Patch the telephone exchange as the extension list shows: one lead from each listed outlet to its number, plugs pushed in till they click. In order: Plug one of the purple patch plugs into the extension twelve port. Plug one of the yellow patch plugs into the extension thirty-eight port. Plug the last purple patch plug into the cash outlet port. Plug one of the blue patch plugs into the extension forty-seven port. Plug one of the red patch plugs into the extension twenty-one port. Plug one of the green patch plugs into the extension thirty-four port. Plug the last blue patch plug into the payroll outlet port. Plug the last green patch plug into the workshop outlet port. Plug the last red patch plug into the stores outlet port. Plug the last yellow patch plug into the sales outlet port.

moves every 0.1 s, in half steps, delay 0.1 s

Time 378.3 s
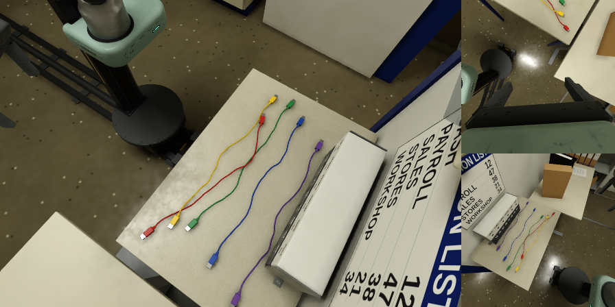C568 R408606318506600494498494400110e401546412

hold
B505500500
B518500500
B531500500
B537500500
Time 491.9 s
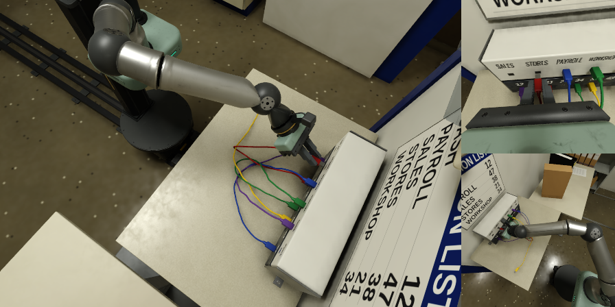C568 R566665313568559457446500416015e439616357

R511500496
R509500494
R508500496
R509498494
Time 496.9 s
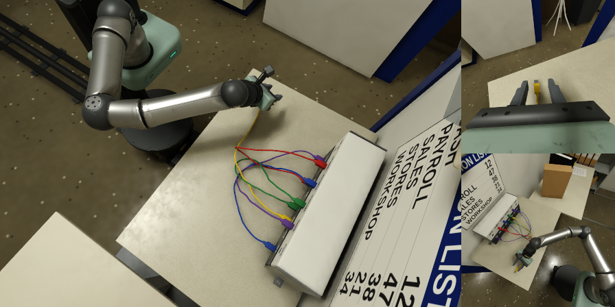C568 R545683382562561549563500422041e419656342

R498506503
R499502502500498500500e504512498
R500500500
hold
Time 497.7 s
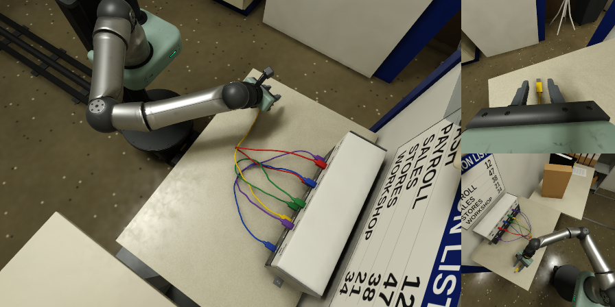C568 R545686384560562551565500424038e420659342

R511536508502496501487
R510540507500496500500
R505534504
R502524501
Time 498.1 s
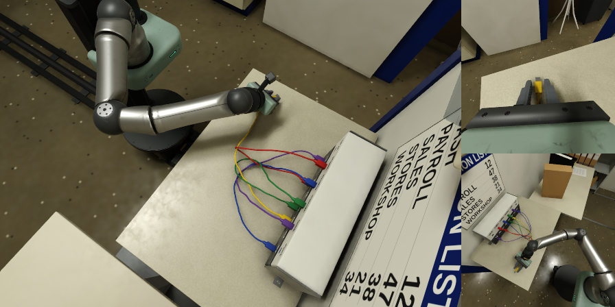C568 R547694385558562553567500426025e423663342

R500514503
R500508500
hold
hold
R500502500499500502475
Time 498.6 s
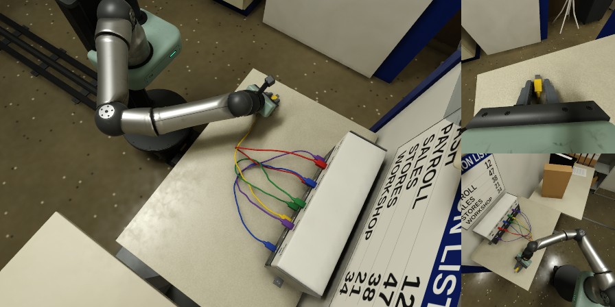C568 R547696385558561553567500426025e423665342

hold
hold
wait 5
R500496500500502500500
R501486498500504500500
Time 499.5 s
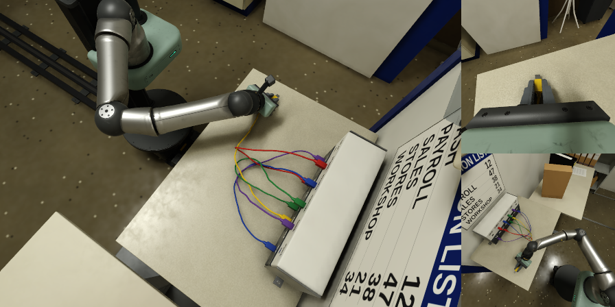C568 R547696385558562553567500426015e423665342

R502470494500510500500
R504458491500516500500
R507452483500520500500
R513452472500524500500
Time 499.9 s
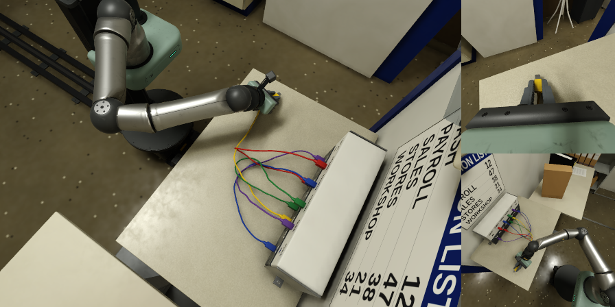C568 R547690384562562548561500421015e422659342

R518458461501530498500
R520464453501534498500
R522466447500534500500
R524468443500536500500
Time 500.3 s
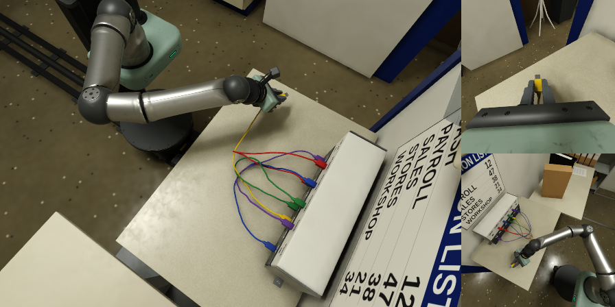C568 R551681376571562534543501410015e420647342

R524470441500536500500
R522468439498536499500
R524470441498536499500e511436523
R523470442500536500500
